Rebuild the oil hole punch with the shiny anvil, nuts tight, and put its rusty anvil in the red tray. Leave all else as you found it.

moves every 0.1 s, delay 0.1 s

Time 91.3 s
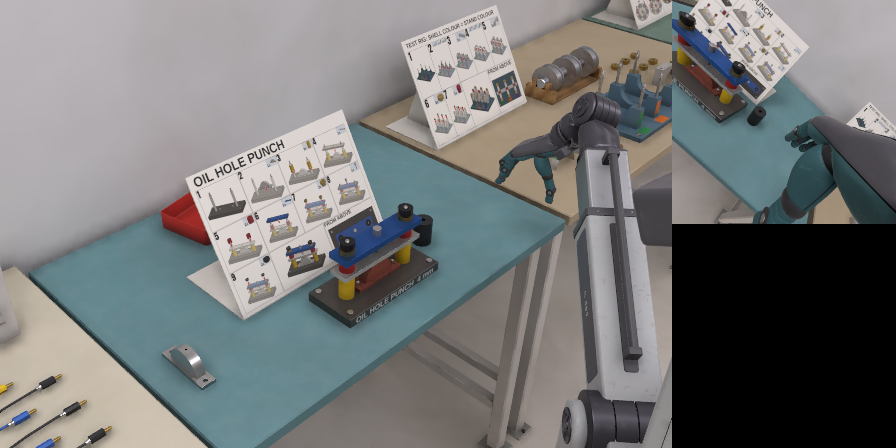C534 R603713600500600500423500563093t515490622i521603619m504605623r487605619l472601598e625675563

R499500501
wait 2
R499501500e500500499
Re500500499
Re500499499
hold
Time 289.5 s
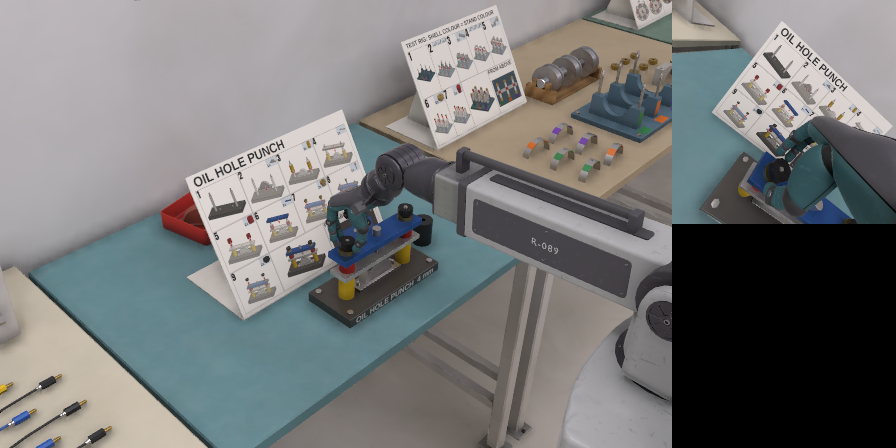C534 R511717559500600500429500570038t517520622i524573623m506573623r492532578l482532570e551665524

R494501507t499501500
R489502511
R485502506500498500500
R484502500501497500500t500507500
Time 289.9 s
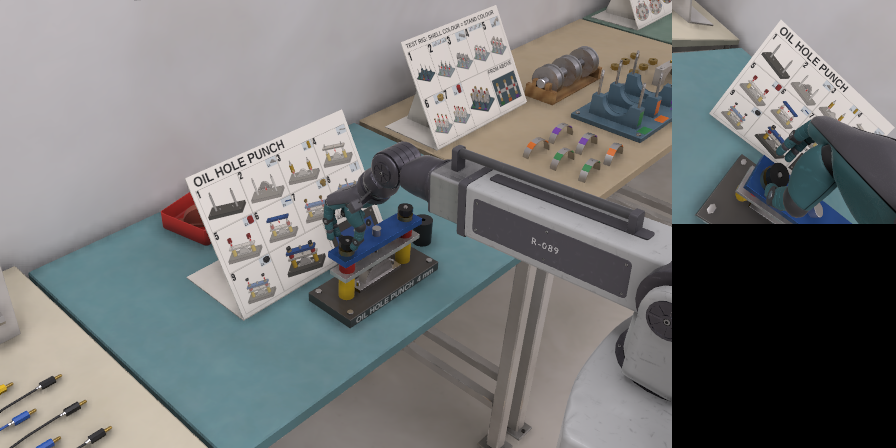C534 R509717561500600499429500570042t515516622i524573623m506573623r492532578l482532570e549666526

R483502499501496500500t501512499
R483502503500496500500t501515498
R487501509500496500500t500516498
R492500513500496501500t498513498
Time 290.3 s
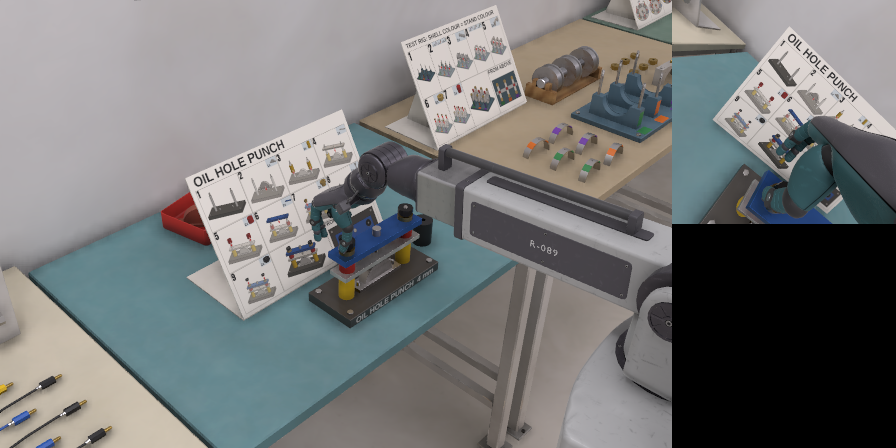C534 R503717560500600500426500567041t517517623i524573623m506573623r492532578l482532570e544666527

R498500514500496501500t498506499
R503500514500496500500t499497500
R508501512500496500500t500494501
R511501509500496500500t500494501
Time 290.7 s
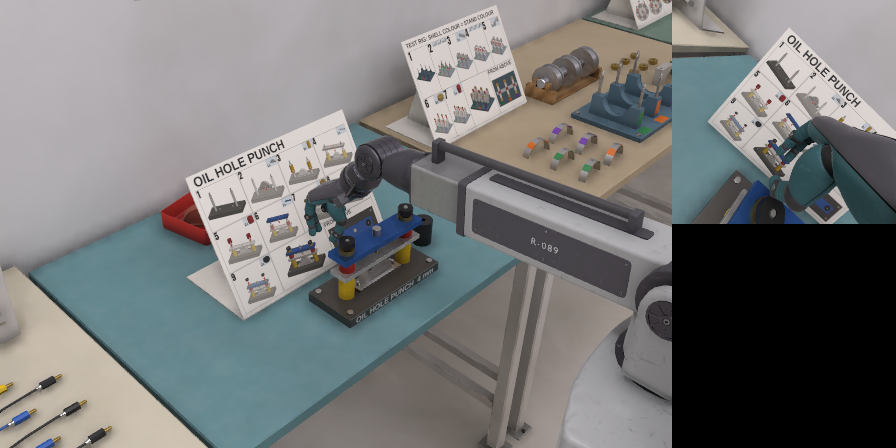C534 R501717566500600500422500562030t515528621i524573623m506573623r492532578l482532570e543666533

R513500504500496500500
R514501499500496500500t498494501
R512501493500496500500t498492501
R509501488500495500500t499490502
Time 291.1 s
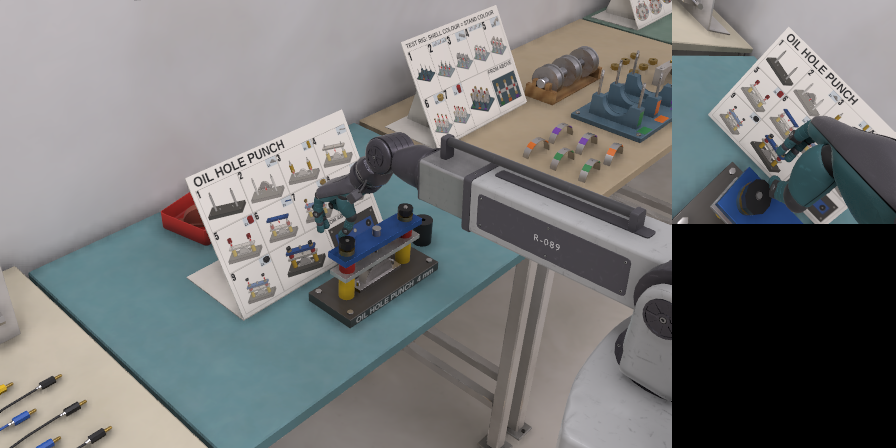C534 R506717568500600500418500558029t515529621i524573623m506573623r492532578l482532570e547666536

R503501484500495500500t502488502
R498501482499496500500t505488502
R491501482499497500500t510490502
R486500485500497500500t514497501
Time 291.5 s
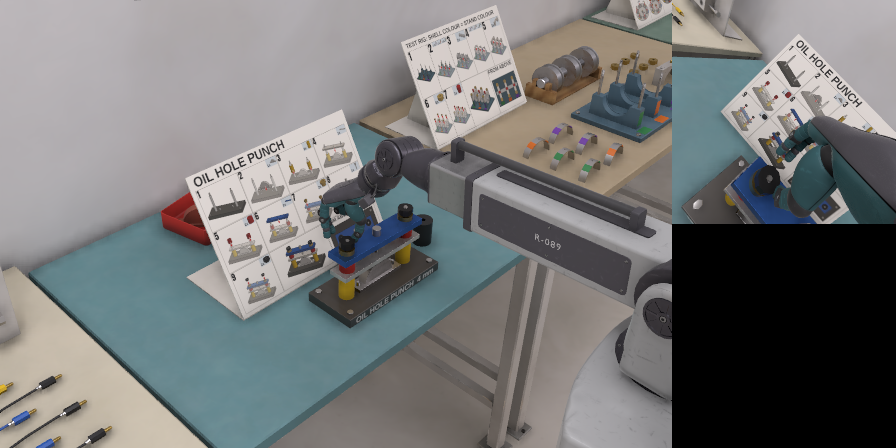C534 R508718563500600500415500552040t505518622i524573623m506573623r492532578l482532570e550666533

R483500491500496500500t515505500
R482501498500496500500t511511499
R485501505499496500500t504512499
R490500510499496501500t497507499
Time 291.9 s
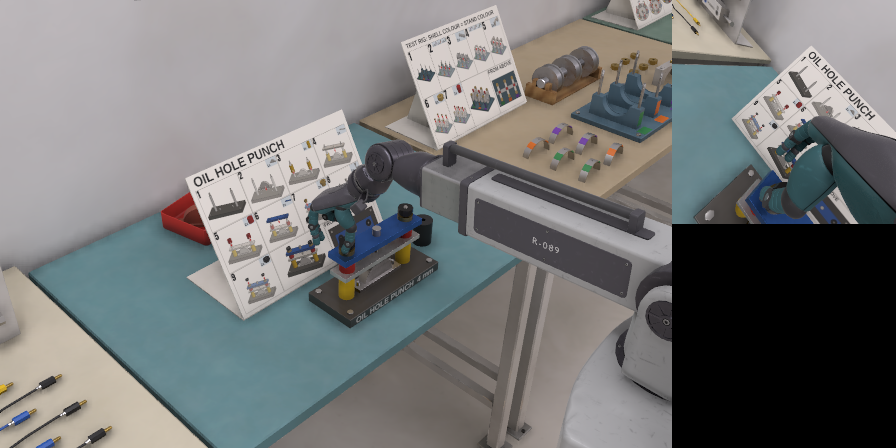C534 R502718559500600500412500547043t520515623i524573623m506573623r492532578l482532570e546666531

R496500513500496501500t494503500
R500500514500496500500t495501500
R505501514500496500500t495500500
R509501512500496500500t494498500
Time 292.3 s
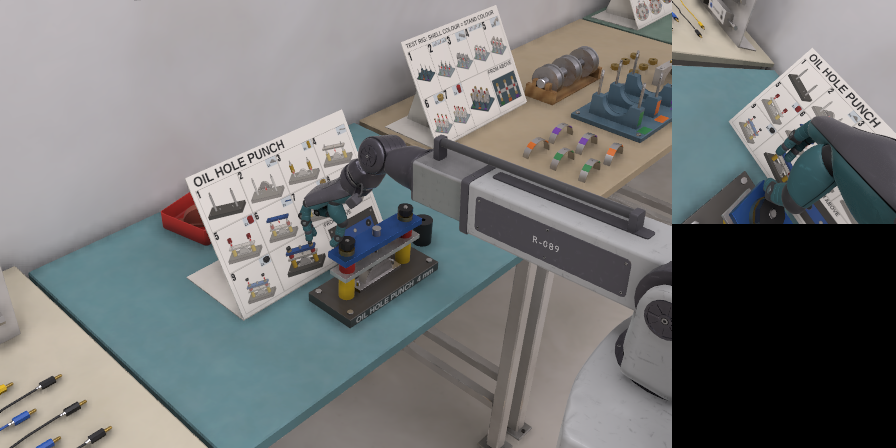C534 R500717564500600500409500542034t519524622i524573623m506573623r492532578l482532570e544666538

R513501508500496500500t494497500
R514501502500496500500t495495501
R513501496500496500500t497494501
R511501491500496500500t499492501
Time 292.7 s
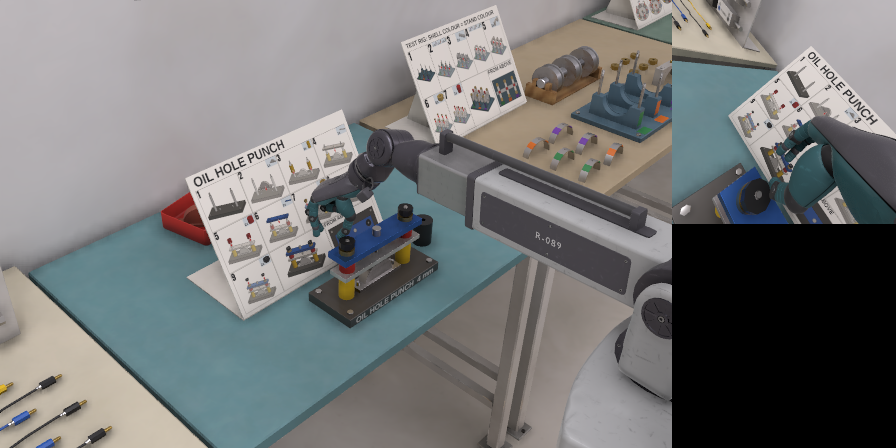C534 R504718566500600500407500537031t513527621i524573623m506573623r492532578l482532570e547666540

R507501486500496500500t501491501
R502501482500496500500t504491501
R496501481500496500500t508493502
R491501482499496500500t513498502
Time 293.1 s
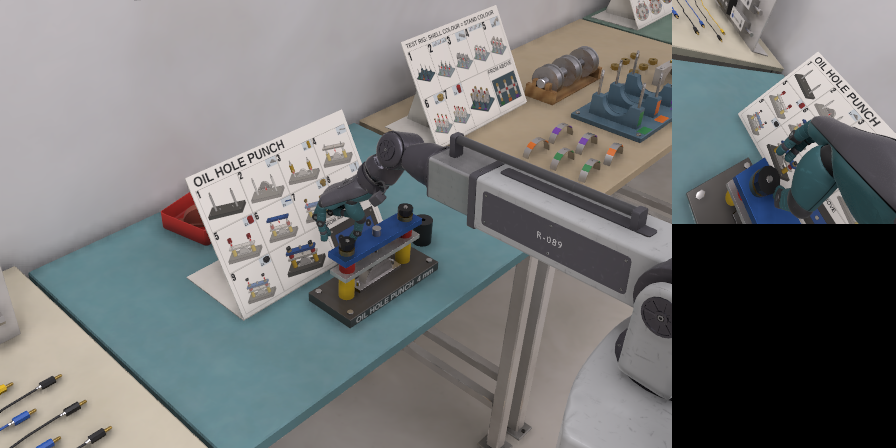C534 R507718562500600501405500531039t504519621i524573623m506573623r492532578l482532570e551666537

R486500487499497500500t517505501
R483501493499497500500t517512500
R483501501500496500500t509515498
R487501507500496500500t501511498
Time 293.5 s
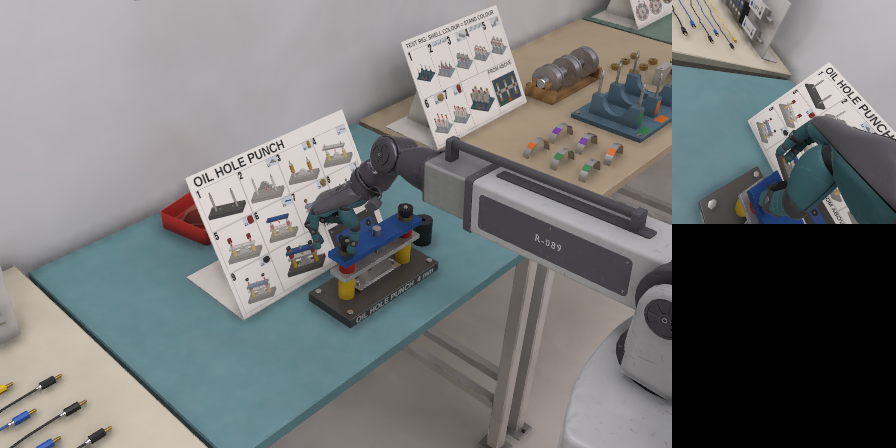C534 R502718557500600500403500525041t520517623i524573623m506573623r492532578l482532570e546666535

R492500511500496501500t496504499
R497500514500496501500t494500500
R500500519500496500500
R504500522500496500500t495498501
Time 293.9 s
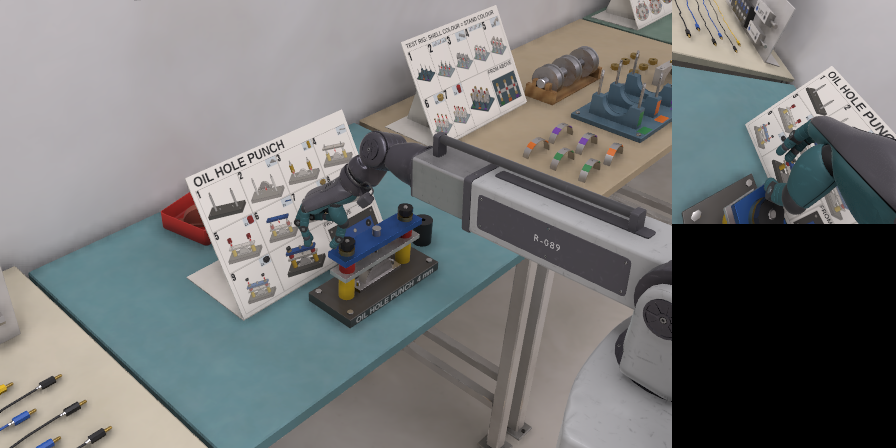C534 R499718561500600500402500520034t519524621i524573623m506573623r492532578l482532570e543666542

R512501517500496500500
R520501509500496500500t499499500
R522500498500496500500
R521500490500496500500
